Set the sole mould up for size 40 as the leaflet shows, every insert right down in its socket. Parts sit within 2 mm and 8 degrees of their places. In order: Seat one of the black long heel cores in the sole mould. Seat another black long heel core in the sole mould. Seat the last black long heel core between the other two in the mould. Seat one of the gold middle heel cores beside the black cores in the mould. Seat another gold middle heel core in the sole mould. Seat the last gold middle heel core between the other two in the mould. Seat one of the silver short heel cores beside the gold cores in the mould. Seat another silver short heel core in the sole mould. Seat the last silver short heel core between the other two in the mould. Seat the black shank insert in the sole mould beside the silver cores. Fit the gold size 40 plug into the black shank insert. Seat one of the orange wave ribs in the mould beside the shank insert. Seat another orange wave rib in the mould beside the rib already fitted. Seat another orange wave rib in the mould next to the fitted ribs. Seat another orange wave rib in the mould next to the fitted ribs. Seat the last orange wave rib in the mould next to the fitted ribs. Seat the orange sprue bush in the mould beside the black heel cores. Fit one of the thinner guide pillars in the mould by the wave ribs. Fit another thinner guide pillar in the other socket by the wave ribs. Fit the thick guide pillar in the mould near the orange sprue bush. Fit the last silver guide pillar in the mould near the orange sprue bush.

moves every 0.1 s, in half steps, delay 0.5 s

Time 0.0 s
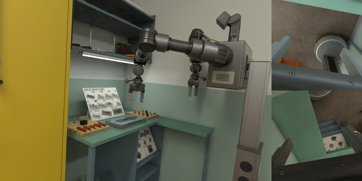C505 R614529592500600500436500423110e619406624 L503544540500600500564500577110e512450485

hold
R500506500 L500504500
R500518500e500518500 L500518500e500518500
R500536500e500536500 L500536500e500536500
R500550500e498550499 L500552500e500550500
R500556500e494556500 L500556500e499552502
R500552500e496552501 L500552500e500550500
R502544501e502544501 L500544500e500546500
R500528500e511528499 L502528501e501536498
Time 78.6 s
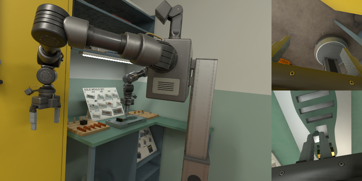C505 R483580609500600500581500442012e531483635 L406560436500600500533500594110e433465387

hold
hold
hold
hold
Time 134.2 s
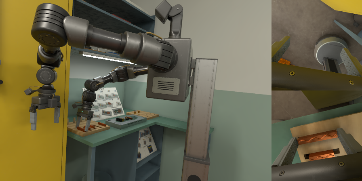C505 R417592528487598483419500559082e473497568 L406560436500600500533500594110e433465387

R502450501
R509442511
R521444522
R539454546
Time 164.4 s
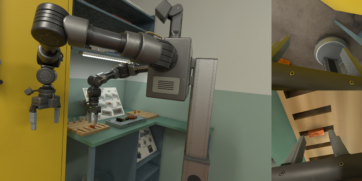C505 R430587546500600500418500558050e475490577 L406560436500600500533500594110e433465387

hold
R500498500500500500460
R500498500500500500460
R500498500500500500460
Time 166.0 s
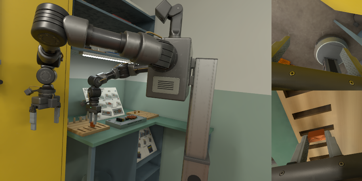C505 R431586547500600500419500559035e475490578 L406560436500600500533500594110e433465387

R574472585
R572482585
R572492583
R572498585
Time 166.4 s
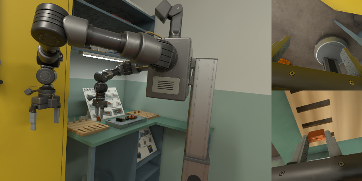C505 R441578559500600500419500559035e481484593 L406560436500600500533500594110e433465387

R572500585
R572500585
R570498584
R572498585
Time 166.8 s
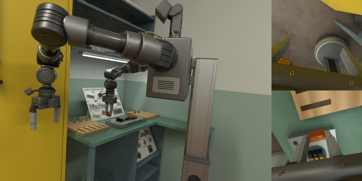C505 R455573576500600500419500559035e494479611 L406560436500600500533500594110e433465387

R570498584e593488545
R572500585e590492540
R572500585e590490534
R572504583
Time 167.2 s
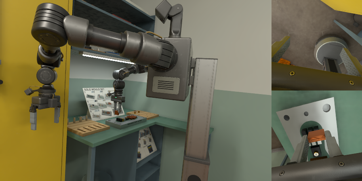C505 R469573593500600500419500559035e511478625 L406560436500600500533500594110e433465387

R570506582
R572518585
R572530585
R562538574
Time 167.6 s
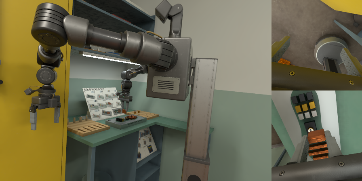C505 R483573610500600500419500558035e529477634 L406560436500600500533500594110e433464387

R544540552
R523534529
R507524510
R502512501
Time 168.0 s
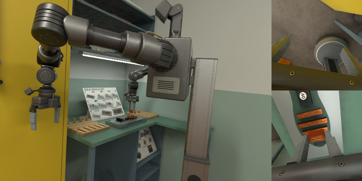C505 R497575627500600500419500559035e547477639 L406560436500600500533500594110e433465387

hold
R500500500
hold
hold
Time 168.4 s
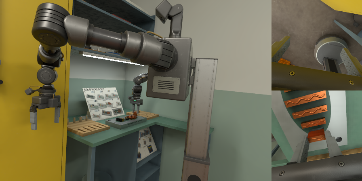C505 R505583636500600500419500559035e556480640 L406560436500600500533500594110e433465387

hold
R501502498
R502504499
R502508501
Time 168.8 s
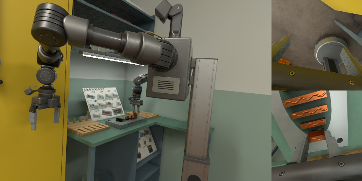C505 R505584636500600500419500559035e555481640 L406560436500600500533500594110e433465387

R502510501
R500512500
R500510500
R500510500
R501510498
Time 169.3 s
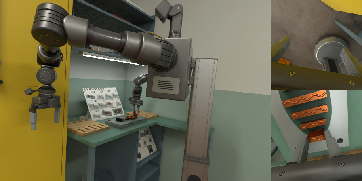C505 R505584636500600500419500559035e555481640 L406560436500600500533500594110e433465387

R501512498
R500512500
R500508500
R500504500500500500510
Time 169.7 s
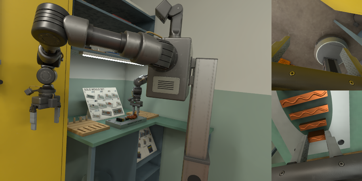C505 R505587636500600500419500559035e555482640 L406560436500600500533500594110e433465387

R500502500500500500507
hold
hold
hold
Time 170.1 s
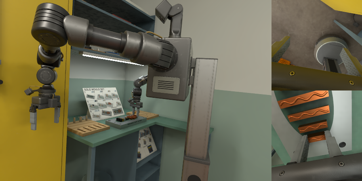C505 R505589636500600500419500559035e554483640 L406560436500600500533500594110e433465387

hold
hold
hold
R502488499
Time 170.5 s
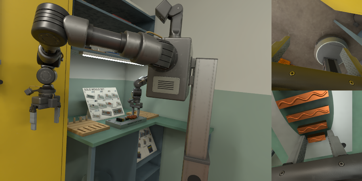C505 R505590636500600500419500559042e553483640 L406560436500600500533500594110e433465387

R502476501
R500470508501508504500
R499472518500516506500
R500482537498526508500
R499492556497536510500
R500500565499540512500
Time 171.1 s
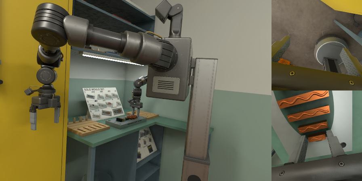C505 R505589636500600500419500558042e554483640 L406560436500600500533500594110e433465387

R500502566499540512497
R500500565499540512500
R498500564499540512495
R498498564499540512500
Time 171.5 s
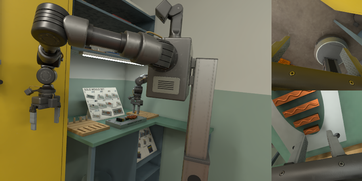C505 R505584641496600500427497569042e558481640 L406560436500600500533500594110e433465387

R498500564499540512500e506498500
R498500564499542512500
R498500564499540512500
R500498565499540512500
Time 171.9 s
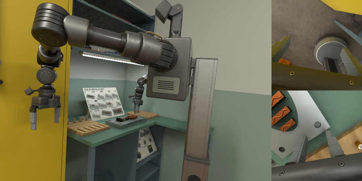C505 R505584656487599501453493588037e563482640 L406560436500600500533500594110e433465387

R500498566501540513500
R498500566501542513500
R498500564499540512500
R498500564498540514500
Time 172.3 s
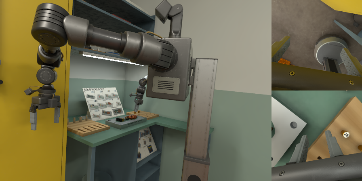C505 R504584667480598503476492597037e564482640 L406560436500600500533500594110e433465387

R500500565499540512500
R500502565499540512500
R498502564499540512500
R500508565501542513500
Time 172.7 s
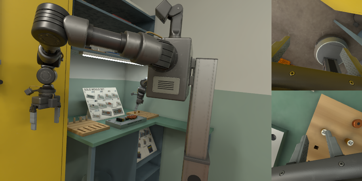C505 R504584680474596509505492600037e564484640 L406560436500600500533500594110e433465387

R498512560501540511500
R499510548499534510500
R500506531500524508500
R500502515501512504500
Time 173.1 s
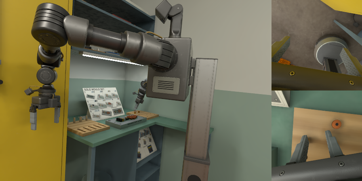C505 R504585693469594515532495594037e560487640 L406560436500600500533500594110e433465387

hold
R501500502
hold
R500500500
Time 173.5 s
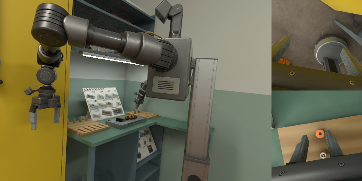C505 R504586704467592522555500583037e554493638 L406560436500600500533500594110e433465387

R500506500
R500516500500502500500
R500526500
R499528502
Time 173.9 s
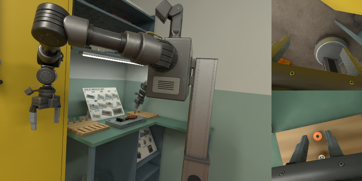C505 R504587705467591524558500581037e553494638 L406560436500600500533500594110e433465387

R499520502
R500510500
hold
hold
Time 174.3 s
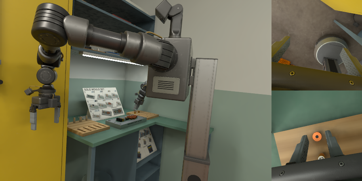C505 R504589705467591524558500581037e553495638 L406560436500600500533500594110e433465387

R502498501500500500463
R500500500
hold
hold
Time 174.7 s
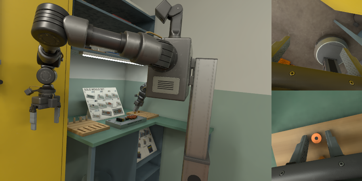C505 R504592705467591524559500581037e550499637 L406560436500600500533500594110e433465387

hold
hold
R500496500
R500486500
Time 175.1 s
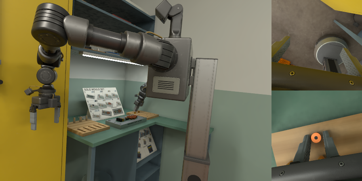C505 R504592706467591524559500581022e550499637 L406560436500600500533500594110e433465387

R500474500
R500460500
R498454491
R495452480
R486452452
R474452422
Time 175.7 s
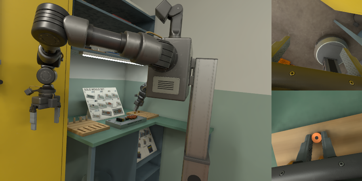C505 R504591705467591524559500581021e550498637 L406560436500600500533500594110e433465387

R468452400
R467452391
R467458391
R465466390
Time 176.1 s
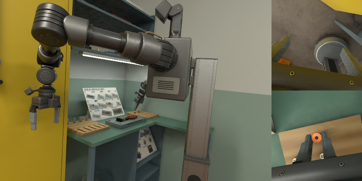C505 R503583704467591524559500581021e556491639 L406560436500600500533500594110e433465387

R467480391e504488501
R465492390e489494501
R466500393e477498502
R465500390
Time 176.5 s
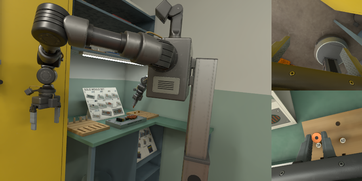C505 R498574686467591525559499581021e569483640 L406560436500600500533500594110e433465387

R467500391
R467500391
R467500391
R466500393
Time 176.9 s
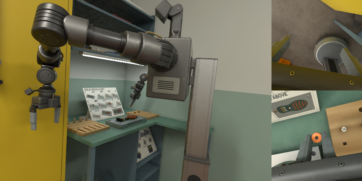C505 R491569665467591525559499581021e571481640 L406560436500600500533500594110e433465387

R466502393e417506493
R466500393e404502487
R466500393
R467500391
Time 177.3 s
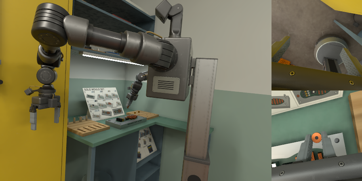C505 R485569643467591524559500581021e563482640 L406560436500600500533500594110e433465388

R465504388e375504463
R467512391e363484449
R467526391e355482432
R466538393e359490418
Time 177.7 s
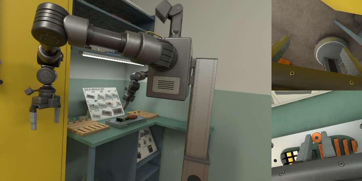C505 R477569619467591524559500581021e543484638 L406560436500600500533500594110e433465387

R472548407e389514423
R481554434e428530440
R491548464e468536468
R498536487
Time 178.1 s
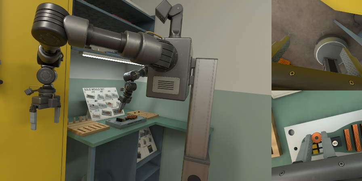C505 R472570600467591524558500581021e524483632 L406560436500600500533500594110e433464387

R501518496
R502508501
hold
hold
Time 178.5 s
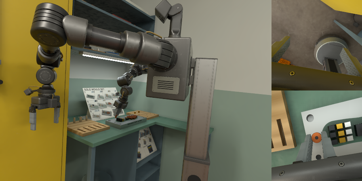C505 R466579582467591524559499581021e501485617 L405560435500600500533500594110e433464387

hold
hold
R500500500
R498502499
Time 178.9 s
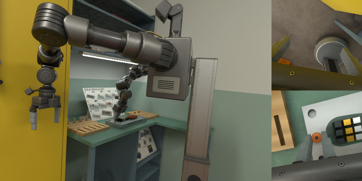C505 R466584580467591524559500581021e500489615 L406560436500600500533500594110e433464388

R499506498
R501508498
R500510500
R500510500
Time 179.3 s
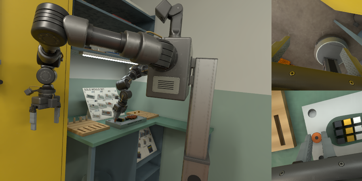C505 R465584580467591524559500581021e500489615 L406560436500600500533500594110e433464388

R500510500
R500510500
R500510500
R500510500
